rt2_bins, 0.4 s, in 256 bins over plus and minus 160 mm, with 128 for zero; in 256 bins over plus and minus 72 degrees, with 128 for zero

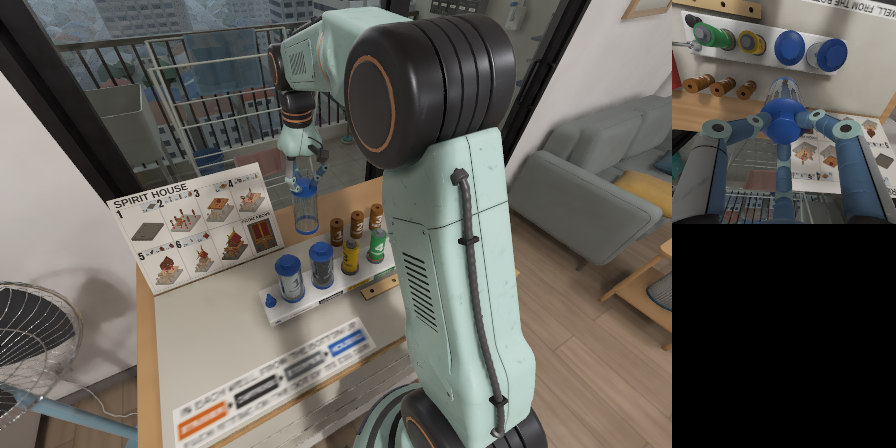R 512 -106 350, 1 1 -100, 52 85 1, 32, tips 0 -24 146, 21 11 146, -21 12 146. Base. Camera 34 160 749, 56 -43 -71, -61 -79 0

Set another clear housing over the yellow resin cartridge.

0 90 95 149 127 128 203 224 128 128 128 128 128 128 128 128 128 128 128 128
